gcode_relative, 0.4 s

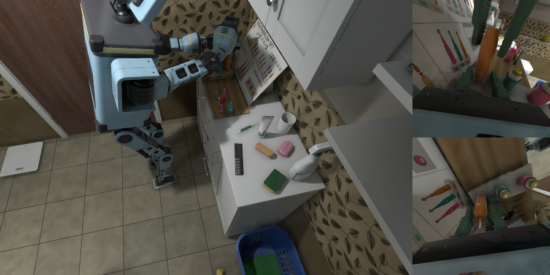R 581 58 127, 2 0 -100, -92 40 -2, 38. L 580 68 61, 8 -98 -21, -100 -8 -1, 40. Base. Camera 11 -904 974, 23 50 -84, 92 -39 1

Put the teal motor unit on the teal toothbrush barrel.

T1 G91 G1 X-13.5 Y-29.3 Z53.6 A0.0 B0.0 C11.8 S40.8
T2 G91 G1 X-19.7 Y49.0 Z6.1
